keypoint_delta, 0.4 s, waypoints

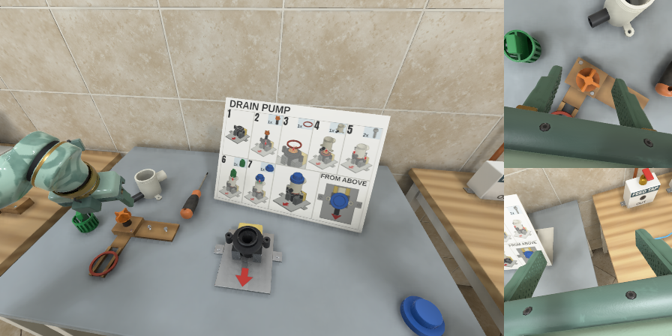R 461 98 180, 18 64 75, 98 -3 -21, 110. L -332 387 346, -8 91 40, 98 1 18, 62. Base. Head 8 39. Camera 487, 0 63 78, 100 0 0

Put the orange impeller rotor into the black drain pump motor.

R500500500 L490521499529500478527500526 B500500500
